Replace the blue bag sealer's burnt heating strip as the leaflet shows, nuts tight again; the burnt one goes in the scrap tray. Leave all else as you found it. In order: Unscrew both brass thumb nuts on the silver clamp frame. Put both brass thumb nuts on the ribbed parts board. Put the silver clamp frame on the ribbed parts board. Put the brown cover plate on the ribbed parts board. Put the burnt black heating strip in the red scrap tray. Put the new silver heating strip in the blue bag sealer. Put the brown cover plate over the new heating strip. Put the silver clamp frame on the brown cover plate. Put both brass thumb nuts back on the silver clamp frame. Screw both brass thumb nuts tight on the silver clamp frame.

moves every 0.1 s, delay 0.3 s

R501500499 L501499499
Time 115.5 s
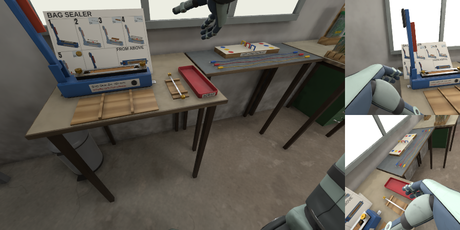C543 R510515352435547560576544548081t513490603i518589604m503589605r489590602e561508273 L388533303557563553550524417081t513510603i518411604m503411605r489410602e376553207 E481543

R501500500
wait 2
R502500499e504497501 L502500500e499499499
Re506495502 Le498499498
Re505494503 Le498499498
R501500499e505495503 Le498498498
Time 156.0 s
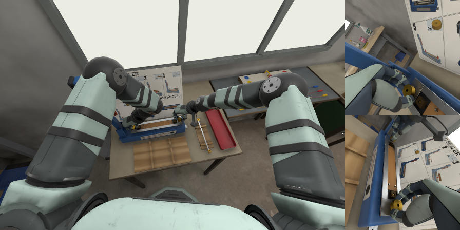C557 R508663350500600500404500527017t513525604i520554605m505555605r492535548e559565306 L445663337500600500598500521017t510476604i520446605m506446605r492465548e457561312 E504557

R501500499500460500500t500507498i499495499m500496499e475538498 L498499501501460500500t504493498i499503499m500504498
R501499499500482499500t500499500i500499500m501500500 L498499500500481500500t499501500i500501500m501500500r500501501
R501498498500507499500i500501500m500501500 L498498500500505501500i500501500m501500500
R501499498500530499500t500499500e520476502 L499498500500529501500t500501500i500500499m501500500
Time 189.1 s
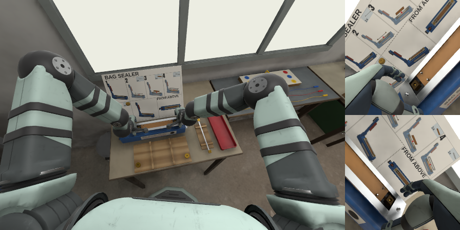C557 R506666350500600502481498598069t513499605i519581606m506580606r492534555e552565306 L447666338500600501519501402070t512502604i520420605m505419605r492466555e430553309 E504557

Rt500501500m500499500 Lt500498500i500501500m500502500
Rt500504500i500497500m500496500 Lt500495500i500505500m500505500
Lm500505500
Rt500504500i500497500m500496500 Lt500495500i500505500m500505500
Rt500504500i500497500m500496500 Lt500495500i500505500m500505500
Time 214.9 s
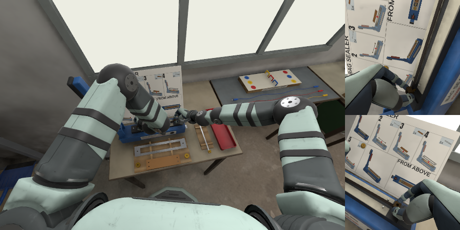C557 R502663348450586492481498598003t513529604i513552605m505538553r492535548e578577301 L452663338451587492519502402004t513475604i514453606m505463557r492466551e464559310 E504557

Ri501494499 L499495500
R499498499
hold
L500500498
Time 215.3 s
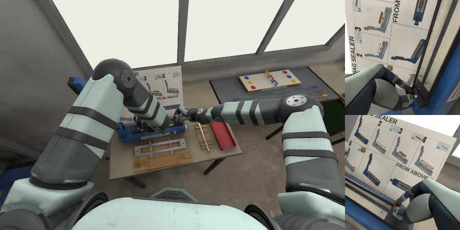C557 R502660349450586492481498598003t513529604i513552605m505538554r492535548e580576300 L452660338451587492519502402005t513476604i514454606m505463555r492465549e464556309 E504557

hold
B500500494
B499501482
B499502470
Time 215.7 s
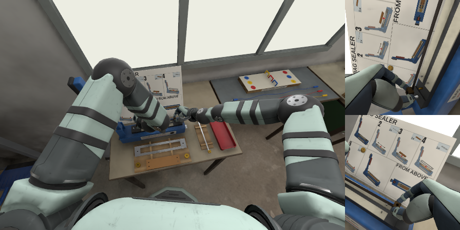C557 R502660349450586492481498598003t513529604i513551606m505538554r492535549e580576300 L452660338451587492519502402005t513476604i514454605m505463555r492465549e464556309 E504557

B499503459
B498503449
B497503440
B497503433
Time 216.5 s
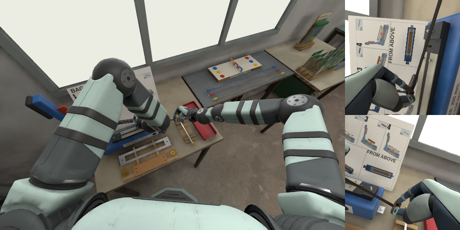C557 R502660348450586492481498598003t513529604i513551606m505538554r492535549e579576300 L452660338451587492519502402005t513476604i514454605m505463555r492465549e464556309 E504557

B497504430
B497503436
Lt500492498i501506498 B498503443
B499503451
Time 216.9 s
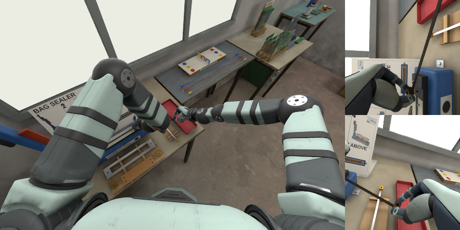C557 R502660348450586492481499598003t513529604i513551606m505538554r492535549e580576300 L452660338451587492519502402005t513476604i514454605m505463555r492465549e464556309 E504557

B499502462
B499501474
B499501487
hold
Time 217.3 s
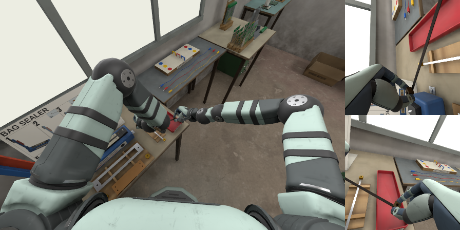C557 R502660349450586492481498598003t513529604i513551606m505538554r492535549e579576300 L452659338451587492519502402005t512476604i513453606m505463555r492465549e464556309 E504557

hold
hold
hold
Rt502506499i500494498
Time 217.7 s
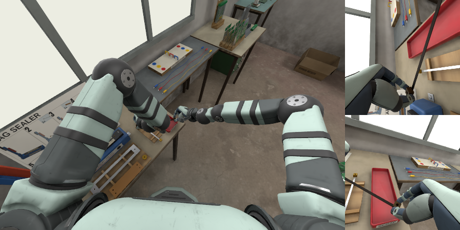C557 R502660349450586492481498598003t513529604i513551606m505538554r492535549e580576300 L452660338451587492519502402005t512475604i513453606m505463555r492465549e464556309 E504557

hold
hold
R499500499500504500500 L498500506500504500500
R500501500500508500500 L497501514500508500500
R499502500500510500500 L497502519500510500500
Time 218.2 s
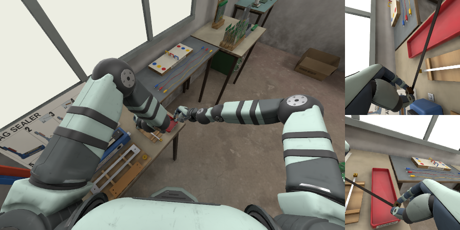C557 R502660349450586492481498598003t514529605i513551605m506538554r492535549e579576300 L452660338451587492519502402005t512475604i513453606m505463555r492465549e464556309 E504557

R498502501500512500500 L497502521500512500500
R498502501500513500500 L498502522500513499500
R497502500500512500500 L498502522500513499500
R497502500500512499500 L498502522500512500500
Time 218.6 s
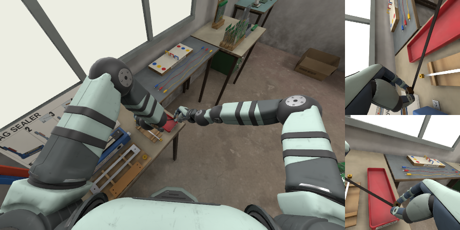C557 R502661349450586498493499600003t514529605i513551605m506538554r492535549e578577301 L451660345450586498507501400005t512475604i513453606m505463555r492465549e461556310 E504557

R496502500500513499500 L499502522500512500500
R496502501500513500500 L500502522501513499500
R495503501501513500500t501507498i501494498 L501502522501513499500
R495504501501513500500t501506498 L501503522500513500500
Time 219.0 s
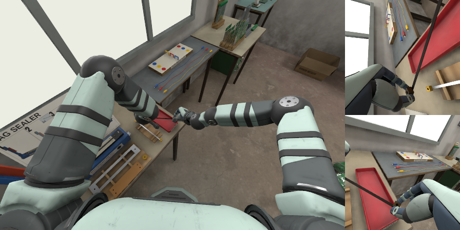C557 R501662350451587507512499599003t514529605i513551605m506538554r492535549e575580302 L451662356450586507487501401005t512475604i513453606m505463555r492465549e456556311 E504557

R494505501500512500500 L501505521500512500500
R494506502500512500500t501508497i501492497r500500499 L502506521500512500500
R493508502500513500500t501506498i501494498 L503507522500513500500
R492510502500513499500 L503509521500513499500
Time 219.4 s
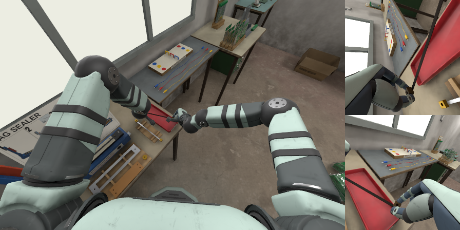C557 R499664351453586518532498595003t514529605i513551605m506538554r492535549e569584303 L451663367453587517468502405005t512475604i513453606m505463555r492465549e453557312 E504557

R492511502500512499500t501507498i501493498 L503510520500513499500t502492499i501507498r500499500
R493512502500511500500t501509498i501492498m500500499r500501500 L504511518500512500500t502490498i501509497m500499499
R494512502500510500500t501510497i501490497 L504512516500510500500t502489497i502511496m500499498r500499499
R495510502500508500500t501508497i501491497r500501499 L504510512500508499500t502488496i502513495
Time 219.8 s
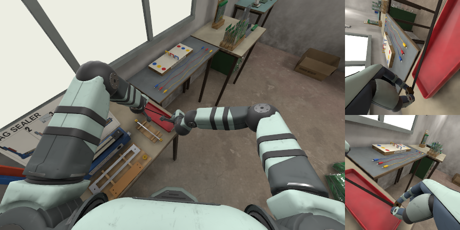C557 R497668353457587526549498587003t514529604i513551605m506538554r492535548e560592303 L452667377457587526451501413005t512475604i513453606m505463555r492465549e451563313 E504557

R495508501500506500500t501506498i501493498 L503507508501506499500t502487496i502514495
R497504499500504500500r500499500 L502503503501503500500t502486496i503515494
Rt501508498i501492498 L501501499r500500499
Rt502509498i502491497
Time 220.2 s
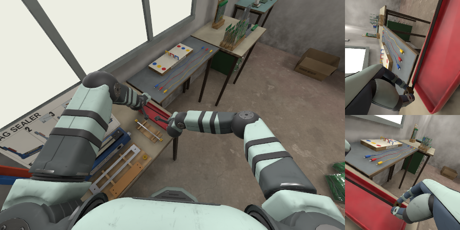C557 R494673354461587531561499580003t513529604i513551605m506538553r492536547e553599301 L454672384461587531439502421004t512474604i513453606m505462554r492464548e450570313 E504557

Rt502510497i502489496r500501500
R500501499t502512496i502487495 L502500498
R500507499t502513495 L501507498
R499514499 L501514498
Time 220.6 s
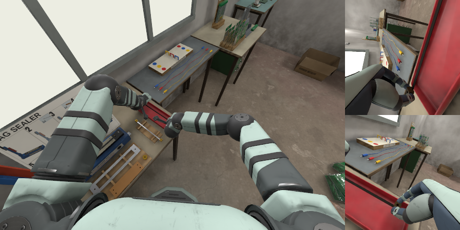C557 R494674354462587532563498578003t513529604i513551605m506538553r492535547e553600301 L454673385462586533438502422004t513474604i516453606m505462553r492464547e450571313 E504557

R499518499 L501518497
R500518499 L501518497
R500515499 L501515497t503486496m500500499
R500512499 L501512497
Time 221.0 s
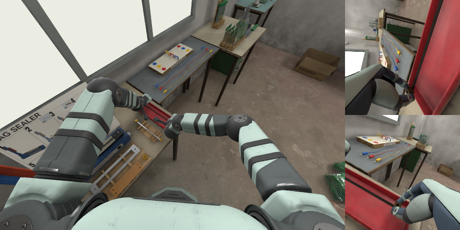C557 R494679354462587532563499578002t513529604i513551605m506538553r492536547e551601300 L454677385462586533438502422004t513474604i516453606m505462553r492464547e450577313 E504557

R500509499 L502509497
R499507498 L502507496
L502503497
hold
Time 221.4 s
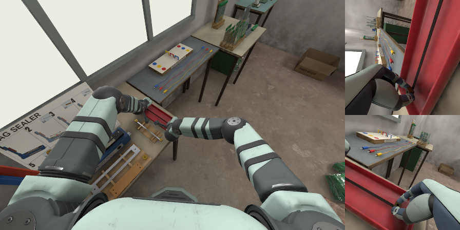C557 R494685354462587532563498578002t513529604i513551605m506538553r492536547e548603299 L454684385462586533438502422004t513474604i516453606m505462552r492464547e450583313 E504557

hold
Rt501506498i501493498 Lt502492498i500507497
Rt499500500i500499500 Lt500499500i500499500
Rt500499500i500501500 Lt500501500
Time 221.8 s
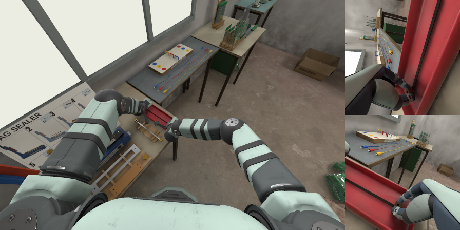C557 R494686355463587533563497578002t513529604i513551605m506538553r492536547e548604300 L454685386462586533438502422004t513475604i516453606m505462552r492464547e450584313 E504557

L501502498
Rt501500500i500501500 Lt500500499i500499500
Rt501499500i500501500 Lt500500499i500498500
Rt501495500i500505500 Lt500504499i500493500m500500501
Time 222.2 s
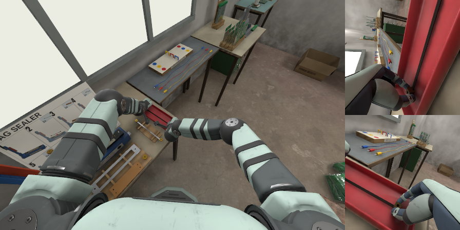C557 R494686355463587533563497578005t512527604i513552605m506538553r492536547e548604300 L454685385462586533438502422007t513477605i515452606m505462552r492464547e450584313 E504557

Rt500493500i500506500m500499504r500499502 Lt500508500i499486500m500501504r500501504
Ri500504500m500499503r500498507 Lt500507500i498484499m500500505
Rm500500505r500498506 Lt500502500i498485499m500500505r500501504
R500505499m500500505r500499506 Lt500499500i497491499m500500505r500501505
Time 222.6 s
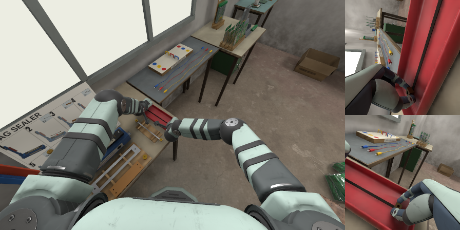C557 R494686355463587533563497578009t513525604i513555605m506538553r492536547e547604300 L454685385462586533438502422010t513479604i515451605m505462553r492464547e450584313 E504557

Rm500500505r500500506 Li499498500m500501505r500501505
Rm500499503r500500506 Lt501493500i500506501m500501503r500501503
Rm500500502r500501507 Lt502488498i502512499m500500499r500500499
Lt502485497i502514498m500500497
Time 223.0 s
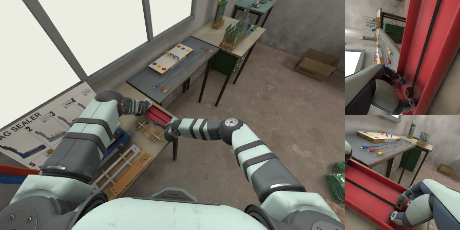C557 R493686355463587533563497578014t513520604i513558605m506537560r492533552e547604300 L454686385462586533438502422021t512483604i512435604m505463560r492466553e450585313 E504557

R502505499r500502505 Lt502487497i501512498r500500497
Rr500502503 Lt501495499i500506499m500500497
Rr500502501 Lt500503501i499497501r500500498
R502501499 L500496500t500503501m500500497r500500498
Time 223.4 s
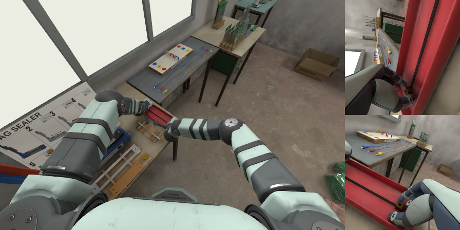C557 R493686355463587533563497578014t513520604i513558605m506537562r492533558e547604300 L454686385462587532438502422003t513471602i514447603m505463559r492466553e450585313 E504557

R503495499 L500489500t500501501i500499501r500499498
R503486498r500502500e511496502 L500481499t500504501i500500501m500499500r500499499
R501475497r500500498 L501475497t500507501i500497501m500500504r500500505
R498473488t500499500i500501500r500499497 L499474488t500507501i499496500
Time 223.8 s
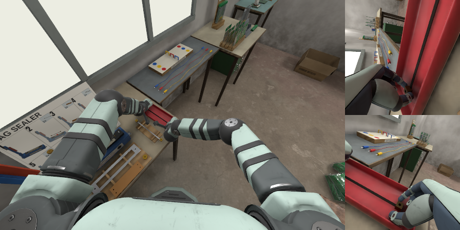C557 R493685355463587532563498578014t513520604i513558605m506537562r492534559e548603300 L454685385462587532438502422006t513473603i513445604m505463556r492466551e450582313 E504557

R495479473r500499497 L494479473m500500502
R492489461r500499498 L490488461500501500500m500500502e491473499
R489497455501501500500 L489497455m500500502
R489502456 L490503456t500501500
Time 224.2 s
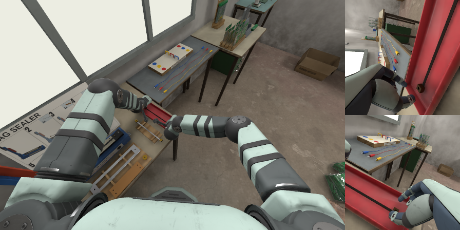C557 R492676351462587532563498578015t513520604i513559605m506537562r492534557e553603299 L453675381462586533438502422014t513479604i513442605m505464559r492466554e450569313 E504557

R491503463500501500500 L492504463m500500502
R494503471 L494503471
R496502477 L495502477
R497500485 L498501485
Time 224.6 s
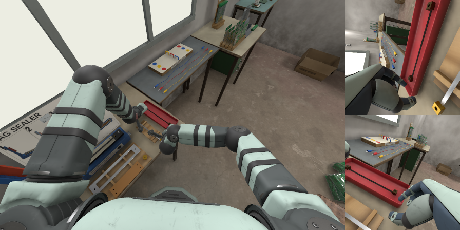C557 R488675333462587533563498578016t513520604i513559605m506537562r492534556e552616293 L449674363462586533437502423015t512480604i512441605m505464561r492466555e447563313 E504557

R499500492 L499500493
hold
hold
hold
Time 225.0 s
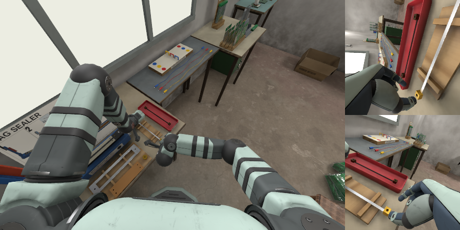C557 R486676324463587533563498577016t513520604i513559605m506537562r492534556e551622288 L447675355462586533437502423016t512481604i512441605m505464562r492466555e447563313 E504557

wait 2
L502499498
R501499498
L502499499
hold
